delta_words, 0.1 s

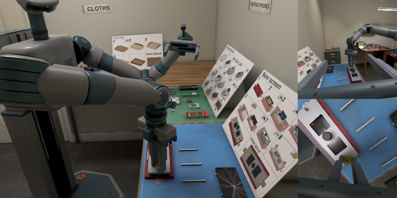R -3 526 610, 0 100 0, 66 0 -75, 27. L 125 263 1029, -22 7 -97, -97 -12 21, 128. Camera 576, -3 42 91, 100 7 0

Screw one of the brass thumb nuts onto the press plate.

R down 2 cw 36 close 10 L right 0
